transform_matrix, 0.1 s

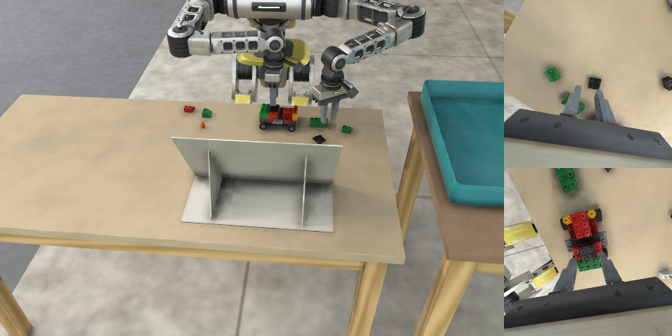R 323 36 104, 0 0 -100, 100 -4 0, 42. L 409 220 92, 0 0 -100, 54 -84 0, 26. Base. Camera 1658 146 948, -75 -11 -65, -12 99 -3
right matrix: 0.040 0.999 0.001 0.323 0.999 -0.040 -0.002 0.036 -0.002 0.001 -1.000 0.104; gripper: 0.042
left matrix: 0.844 0.536 -0.004 0.409 0.536 -0.844 -0.002 0.220 -0.005 0.000 -1.000 0.092; gripper: 0.026
base: 0.000 0.000 0.000

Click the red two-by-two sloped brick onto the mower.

right matrix: 0.040 0.999 0.000 0.323 0.999 -0.040 -0.002 0.036 -0.002 0.001 -1.000 0.104
left matrix: 0.844 0.536 -0.004 0.409 0.536 -0.844 -0.002 0.220 -0.005 -0.001 -1.000 0.092
base: 0.000 0.000 -0.024
